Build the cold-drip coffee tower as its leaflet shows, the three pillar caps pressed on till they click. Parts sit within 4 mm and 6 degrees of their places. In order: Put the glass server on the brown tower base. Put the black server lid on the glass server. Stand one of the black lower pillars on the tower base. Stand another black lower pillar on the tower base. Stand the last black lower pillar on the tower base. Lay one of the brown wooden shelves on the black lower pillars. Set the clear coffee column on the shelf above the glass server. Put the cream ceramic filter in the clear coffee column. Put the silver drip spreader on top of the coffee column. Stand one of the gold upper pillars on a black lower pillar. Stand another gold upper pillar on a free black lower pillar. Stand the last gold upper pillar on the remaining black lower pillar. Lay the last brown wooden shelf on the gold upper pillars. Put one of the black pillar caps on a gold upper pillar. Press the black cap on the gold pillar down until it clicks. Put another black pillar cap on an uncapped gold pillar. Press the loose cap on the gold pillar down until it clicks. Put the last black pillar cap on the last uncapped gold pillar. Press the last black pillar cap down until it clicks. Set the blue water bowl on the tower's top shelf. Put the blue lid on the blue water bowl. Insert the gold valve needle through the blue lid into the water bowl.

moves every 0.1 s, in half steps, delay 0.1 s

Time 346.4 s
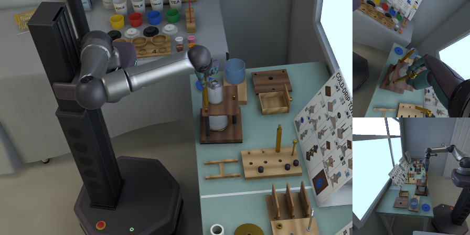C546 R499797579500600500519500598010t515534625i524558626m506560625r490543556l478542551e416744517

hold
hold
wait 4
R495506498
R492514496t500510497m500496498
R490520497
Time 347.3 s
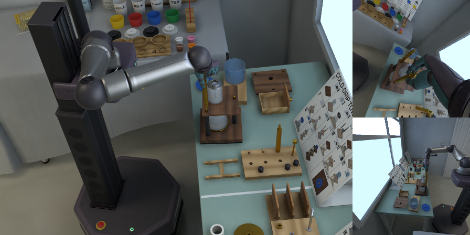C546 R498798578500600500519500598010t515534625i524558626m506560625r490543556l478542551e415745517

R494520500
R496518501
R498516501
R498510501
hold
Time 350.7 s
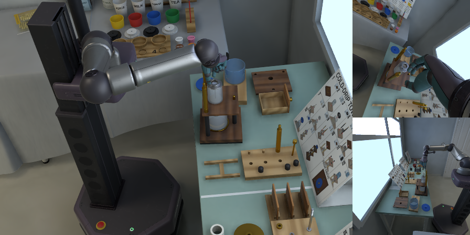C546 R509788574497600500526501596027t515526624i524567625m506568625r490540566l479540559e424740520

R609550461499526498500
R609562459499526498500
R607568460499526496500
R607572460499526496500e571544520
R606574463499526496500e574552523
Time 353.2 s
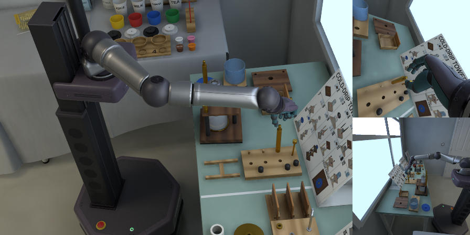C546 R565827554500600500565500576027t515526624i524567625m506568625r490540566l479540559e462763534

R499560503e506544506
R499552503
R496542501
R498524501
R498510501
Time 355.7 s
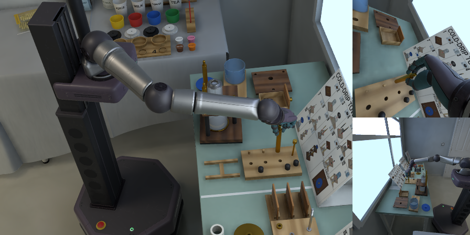C546 R565840554500600500565500576011t515533625i524558625m506559626r490541558l479541553e463772536

R498462501
R498452501
R493446509r500501499
R481438519
R463432534500496500500
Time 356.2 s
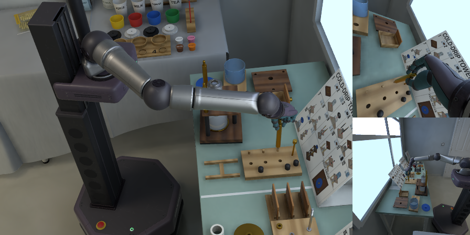C546 R564830555500600500565500576011t515533625i524558625m506559626r490542556l478542551e461765534

R446430551500494500500e453448468
R433428568500490500500e448450467
R426428577500490500500
R422426579500490500500
R422426579500490500500
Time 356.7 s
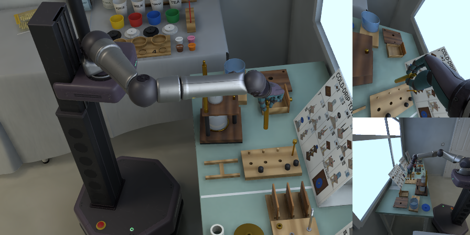C546 R551815568500600500561500580011t515533625i524558625m506559626r490542556l478542551e450753527

R420426579501490502500
R420428579501490502500e459444491
R424430578501490502500
R427432575502490499500
R436442565500492500500
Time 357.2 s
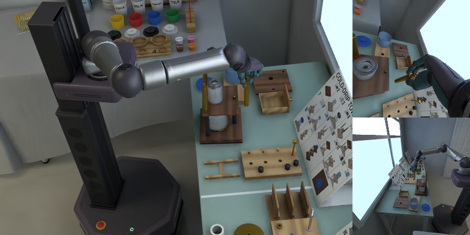C546 R534800585500600500555500584011t515533625i524558625m506559626r490542556l478542551e441740526

R447456553500492500500
R461478539
R475502524
R485514512
hold
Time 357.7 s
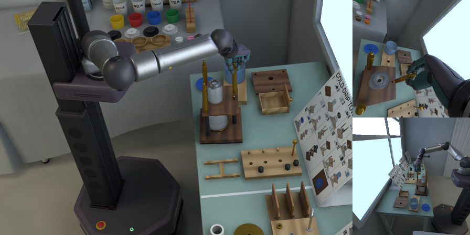C546 R526796593500600500552500586011t515533625i524558625m506559626r490542556l478542551e438735526

hold
hold
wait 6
R498510501
R498522501
R498528501e507522495
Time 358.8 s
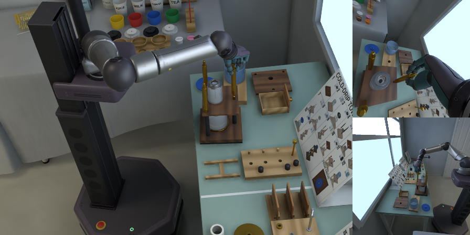C546 R526797593500600500552500586011t515533625i524558625m506559626r490542556l478542551e438735526

R499526503e507522495
Re505518496
R498508501
hold
hold
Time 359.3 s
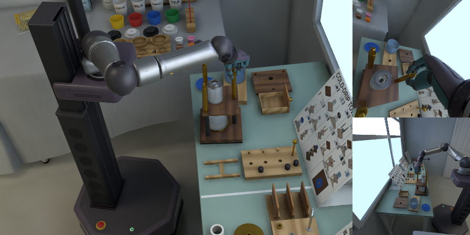C546 R527802593500600500552500586011t515533625i524558625m506559626r490542556l478542551e439739525

hold
R498508501
R498516501t500507498i499496499m500496498r500501499
R498516501t500502500i500499500m500499500r500501500
Rt500499500i500501500m500501500r500499500
Rt500497500i500503500m500503500r500499500
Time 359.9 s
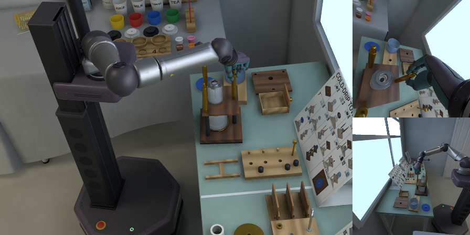C546 R527805593500600500552500586012t515532625i524558626m506559626r490543556l478542551e439740525

Rt500495500i500505500m500505500
Rt500495500i500507500m500507500r500499504l500499501
Rt500498500m500505500l500498505
Rr500499508l500499504
Rl500499503
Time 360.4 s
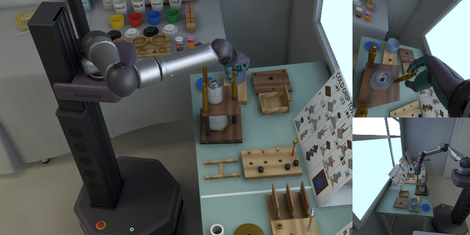C546 R527805593500600500552500586024t515527625i524566626m506566626r491541560l478540554e439740525

Rm500499500l500500502
Rr499500502
Rl501500502
Rr500500501
Rl500500502
Rl500500502
R498486501t500498500i500502500m500502500
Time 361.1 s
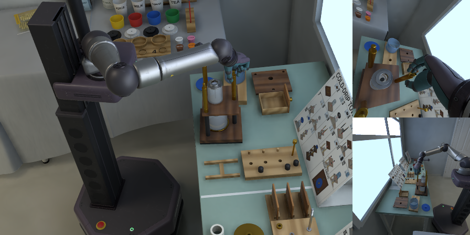C546 R527805593500600500552500586024t515527625i524566626m506566626r490540566l478540559e439740525

R498462501
R504438501t500490500i500510500m500511500
R514422504500504500500t500479500i500521500m500522500
R536424511500510500500t500476500i499524500m500524500
R564438518500516500500
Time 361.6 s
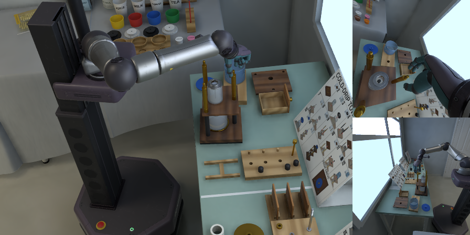C546 R529793593500600500553500584063t515509625i524586626m506586626r490540566l478540560e439734527

R587466529500522500500t500492499
R598496542500530500500e578486553
R595530558500534500500
R585556572500536500500
R571576581499536498500
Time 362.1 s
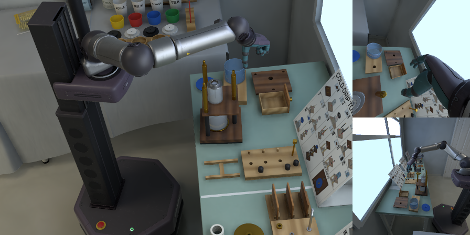C546 R549793603499600500570501572078t515501624i523593626m506593626r490540566l478540560e455730538

R560588585499534498500
R551596584499534498500
R547598585499534498500e575498592
R546598583499534498500e573500604
R547600585499532498500e573506616
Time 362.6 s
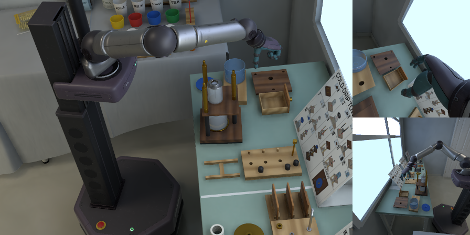C546 R561813621499600500586501552078t515501624i523593626m506593626r490540566l478540560e471729557

R547600585499532498500e571512628
R545600586499532496500e567522635
R545600584499534496500e560534640
R545600584499534498500e554550640
R546600583499534498500e547568638
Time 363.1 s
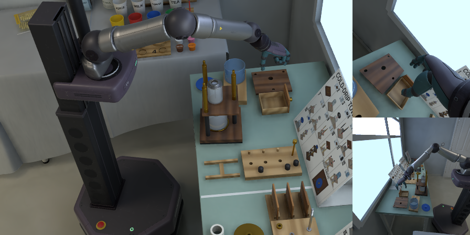C546 R571832637499600500595501532078t515501624i523593626m506593626r490540566l478540560e483732579

R546600583499532498500
R543598580499530498500
R539596573499528498500
R531586557499524498500
R519572536499516498500
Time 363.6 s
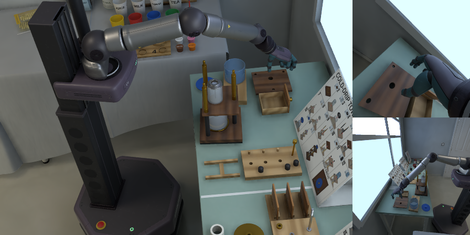C546 R581855656499600500600501508078t515501624i523593626m506593626r490540566l478540560e492755609

R508552516
hold
hold
hold
hold
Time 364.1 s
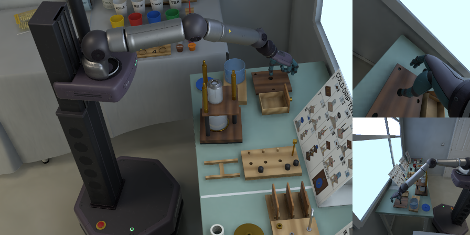C546 R583862658500600500600500505078t515501624i523593626m506593626r490540566l478540560e492762614

hold
hold
hold
R497498497
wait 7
R496514499
R495528498
R493538498
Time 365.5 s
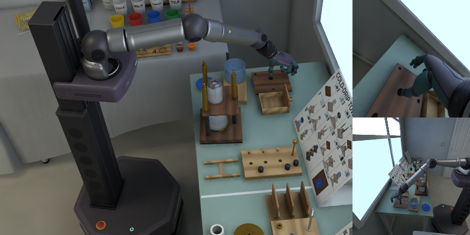C546 R583864658500600500600500505078t515501624i523593626m506593626r490540566l478540560e492764614

R496534499
R494522500
hold
R495500498
hold
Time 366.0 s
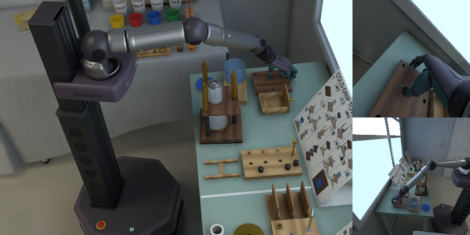C546 R582869658500600500600500505077t515501624i523593626m506593626r490540566l478540560e492767615

Rt500499500
Rt500506500i500496499m500496499
Ri500496500
Ri501495500m500495500
Rt500505500i501494500m500495500
Rt500505500i500495500m500495500
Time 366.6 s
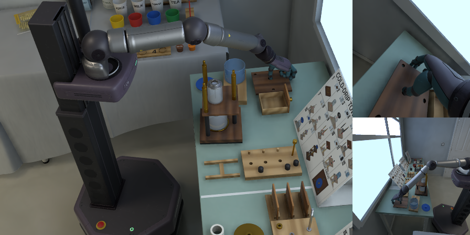C546 R582869658500600500600500505067t515506624i524588625m506588625r490540566l478540560e492767615

Rt500500501i500499500m500499500
Rt500506500i499498500m500498500
Rt501512500i499495500m500496500r500500497l500500498
Rt501516499i499493500m500493499l501500497
Rr500500497
Rt500515499i500492500m500492499r500500497l501501498
Rr500500497l500500498
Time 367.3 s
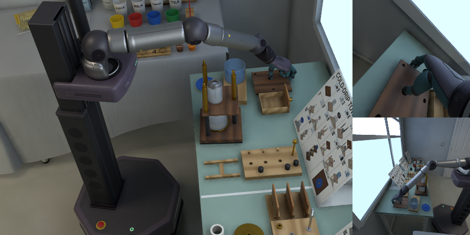C546 R582869658500600500600500505063t515509625i523586625m506586625r490540563l479540557e492767615

Ri500492500r500500497l500500498
Rr500500497l500500498
hold
R497488499r500501497l500501498
R497472499
R494448494500498500500e502458480
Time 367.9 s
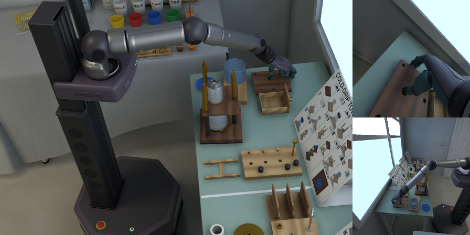C546 R582868658500600500600500505063t515508625i524586625m506586625r491541558l479541553e492766615

R483424489500490500500t501515499r499501499l500501498e502430463
R471402478500480500500e497402444
R455390469500468500500e490386423
R444384461500460500500r500502499e482388402
R438380458500456500500e472398385
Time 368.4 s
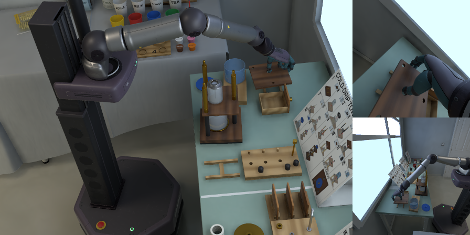C546 R578853655500600500599500514063t515508625i524586625m506586625r490542556l478542551e491750607

R438378456500454500500
R436380457501454502500
R436380457501452502500
R438380456501452502500
R438378456501452502500e448490370
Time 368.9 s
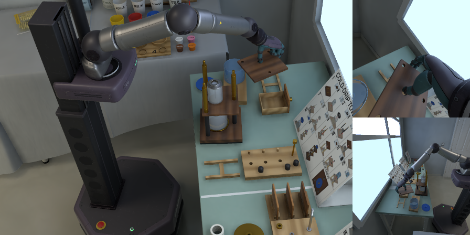C546 R565828646500600500589500545063t515508625i524586625m506586625r490543556l478542551e483731582

R438378456501454502500e447500381
R435382455503452501500
R431388450503452501500
R426400446501452502500
R417412440501452502500
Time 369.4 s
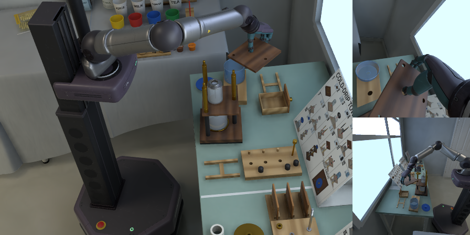C546 R552804636501600500569500573063t515508625i524586625m506586625r490543556l478542551e471729557

R410428437501450502500e442522419
R403444430501450502500e437530418
R397462426501450502500e433536420
R392476422501452502500e428536424
R390486422501454502500e427534431
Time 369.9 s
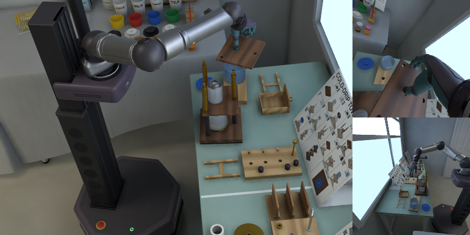C546 R533790623501600500539500592063t515508625i524586625m506586625r490543556l478542551e458732540

R393492425501456502500e429536438
R406498433501462502500
R426504448501470502500
R449512463501478502500
R469522479
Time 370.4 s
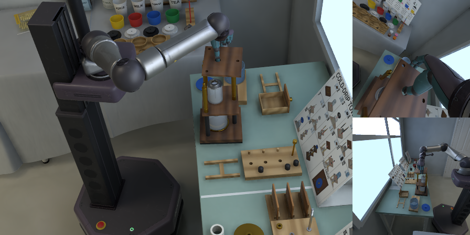C546 R512789607501600500509500600063t515508625i524586625m506586625r490543556l478542551e441740526

R484522491
R492516496498498501500
hold
hold
hold
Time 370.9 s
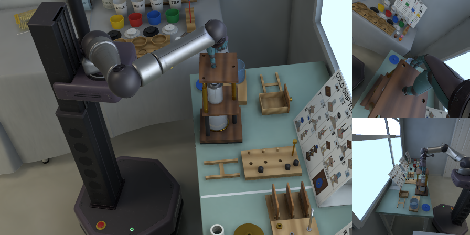C546 R509792605500600500504500600063t515508625i524586625m506586625r490543556l478542551e440742525

hold
hold
R499498503
hold
hold
R499498503
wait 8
R496500499498500494500
R496500499497498491500
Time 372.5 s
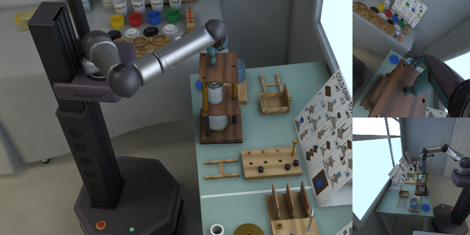C546 R509792605500600500504500600063t515508625i524586625m506586625r490543556l478542551e441741525

R493502498497498491500
R496504499497500492500
hold
hold
R498500501499500498500
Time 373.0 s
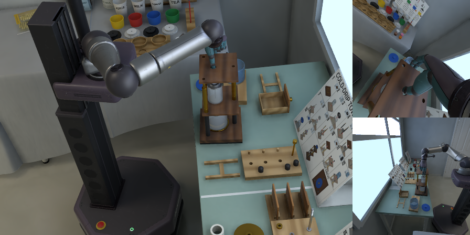C546 R509793605505600498504502600063t515508625i524586625m506586625r490543556l478542551e439741524

hold
R498498501
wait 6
R498506501
R498512501
R498518501500500500500
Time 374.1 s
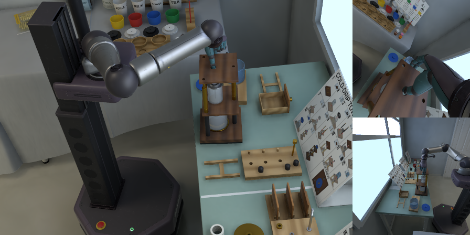C546 R509794605506600498504502600063t515508625i524586625m506586625r490543556l478542551e439741524

R498516501
R498512501
hold
hold
hold
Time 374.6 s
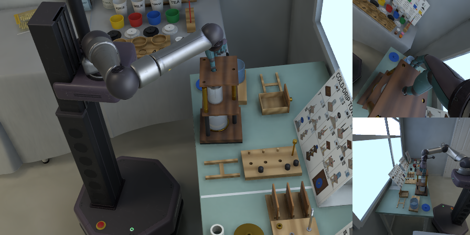C546 R509797605506600498504501600063t515508625i524586625m506586625r490543556l478542551e439742524

R496508501
R496516501e501516496
R498520501e500518494
R498518501e501514496
hold
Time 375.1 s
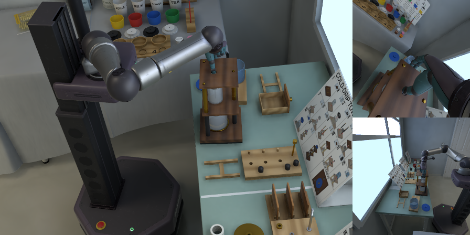C546 R509800605506600498504501600063t515508625i524586625m506586625r490543556l478542551e439744523

R497506503500500500500t501511499i500494500m500494499
Rt500504500i500498500m500498500
Rt500499500i500501500m500501500
Rt500497500i500504500m500503500
Rt500496500i500505500m500505500
Rt500493500i500506500m500507500r500498504l500498504
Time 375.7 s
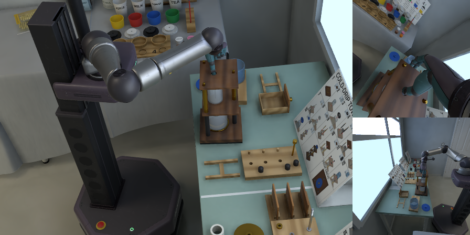C546 R509801605506600499504501600068t515506624i524589625m506588625r490543556l478542551e439745523

Rt500495500m500504500l500499503
R498498501r500498507l501498506
Rr500500504
Rr500500504l500500503
Rr500500502l500500502
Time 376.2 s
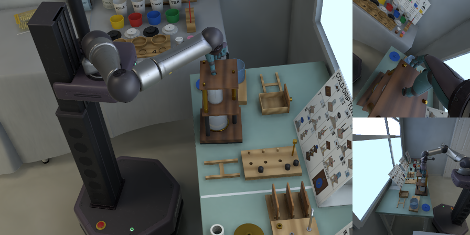C546 R509801605506600498504501600078t515500625i524593625m506593625r490541562l479539557e440745523

Rr500500502l500500502
Rr500500502
hold
Rr500499501
R499486498
R501466496500502500500
R510446480500506500500t500511500i500488500m500488500
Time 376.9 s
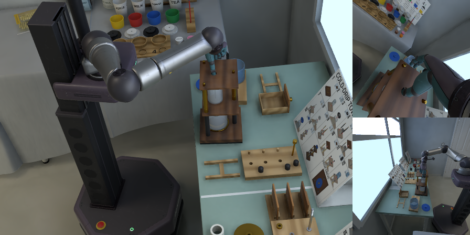C546 R509799605505600499504501600078t515500625i524594625m506593625r490540566l478539559e439744523

R520436455500510500500
R534434429500516500500t500511500i500488500m500488500
R544438408501520502500t500510500i500488500m500488500e479490495
R552444395501524502500t500510500i500488500m500488500
R555452387501526502500t500509500i500494500m500495500
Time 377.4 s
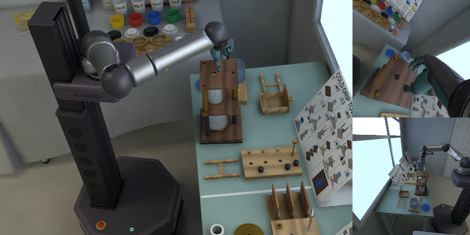C546 R515787592505600498514501599046t515515625i524576626m506576625r490540566l478539559e436740523

R557470386501528502500t500508500i499495500m500495500
R555494385501530502500t500502499m500497499
R552526390501532502500t500503500m500497500e500520494
R549558400500532500500t500504499i500497499m500498499e503534490
R542584415500530500500t500509498i500496499m500496499r500500498l501500498e502544489
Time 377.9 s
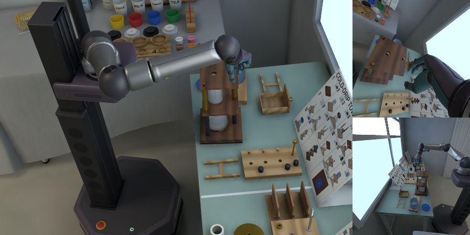C546 R529786566503600499538500593030t515524624i523569625m506569625r490540566l478539559e434742522

R534604429500528500500t500501500i500499500m500499500r499500500l501500500e504552488
R529614439500526500500i500502501m500501501r500500501e507556489
R526618442500526500500r500500501e505560490
R527618444500524500500l500500501e508562493
R527618444500524500500
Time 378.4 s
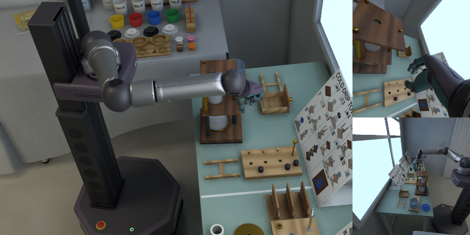C546 R536810551501600499555500583028t515525624i523569626m506568625r490540566l479539559e435754520

R527618446500524500500
R527618444500526500500
R527618446500526500500
R527618446500526500500e522570509
R526614448500524500500e524574513
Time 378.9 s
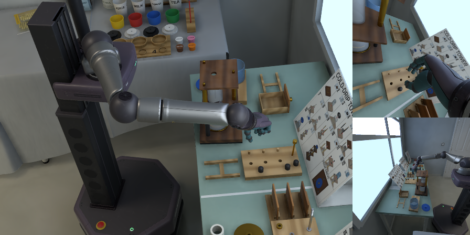C546 R542836539500600500570500572029t515525624i523569626m506568625r490540566l479539560e439767520

R523608451500522500500e522570515
R517594464500516500500e523558517
R509576478498510501500e518546515
R503550490
R501526496
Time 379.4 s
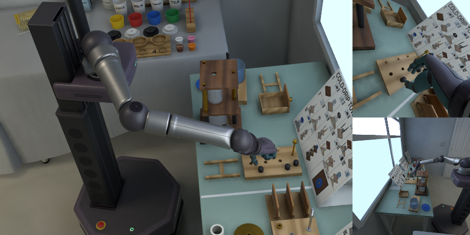C546 R546856531500600500577500564029t515525624i523569626m506568625r490540566l479539560e443779523

hold
hold
R499498503
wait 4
R499496503
hold
hold
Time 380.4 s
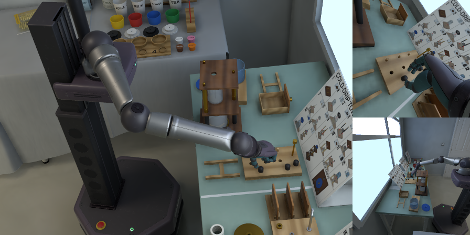C546 R546857531500600500577500563029t515525624i523569626m506568625r490540566l479539560e443780524

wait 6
R499514503
R500528500
R501538502
R500538500
R499532503
